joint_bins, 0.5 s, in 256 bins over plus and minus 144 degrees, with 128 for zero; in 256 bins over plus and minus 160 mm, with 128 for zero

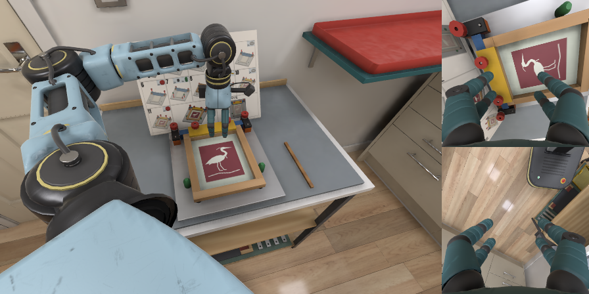R joints 142 91 -132 133 97 -98 -54, 336 -324 153, 0 0 -100, -13 99 0, 70, tips 19 -43 131, 19 43 131, -19 43 131, -19 -43 131. L joints 83 85 -77 117 -89 95 -103, 397 373 132, 1 1 -100, -70 -71 -1, 69, tips 19 43 131, 19 -42 131, -19 -41 131, -19 41 131. Torso joints 638. Base. Head 46 50. Camera 105 56 534, 44 47 -77, 72 -69 0

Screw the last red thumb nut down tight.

128 128 128 128 128 128 128 160 128 128 128 128 128 128 128 128 128 128 128 128 129 131 130 138 131 129 130 160 128 128 128 128 128 128 128 128 128 128 128 128 128 128 128 128 128 128
